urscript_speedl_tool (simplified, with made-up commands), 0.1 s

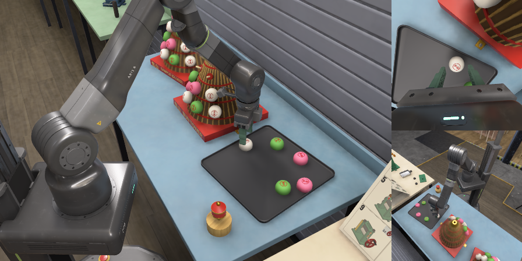R 116 806 919, 0 100 1, 41 -1 91, 54. Base. Camera 864, -4 65 76, 100 6 0

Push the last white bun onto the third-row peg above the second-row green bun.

speedl(in_tool([0.000, 0.000, 0.000, 0.00, 0.00, 0.00]), a=5)
rq_move(129)
set_base([0.000, 0.000, 0.00])
